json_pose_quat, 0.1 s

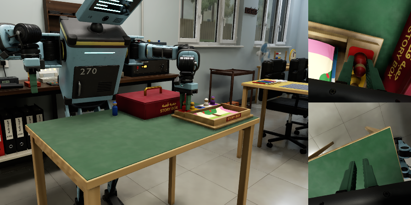R 470 -364 172, 0 1 -100, -100 -1 0, 15. L 580 281 52, 0 0 -100, -98 -18 0, 25. Base. Camera 1509 -437 343, -84 49 -23, 50 86 1
{"right": {"position": [0.470, -0.364, 0.172], "rotation": [0.002, -0.711, 0.704, 0.004], "gripper": 0.015}, "left": {"position": [0.580, 0.281, 0.052], "rotation": [0.000, 0.768, -0.640, 0.003], "gripper": 0.025}, "base": [0.000, 0.000, 0.000]}

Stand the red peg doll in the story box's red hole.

{"right": {"position": [0.469, -0.364, 0.172]}, "left": {"position": [0.580, 0.281, 0.049], "rotation": [0.000, 0.768, -0.640, 0.002], "gripper": 0.017}}
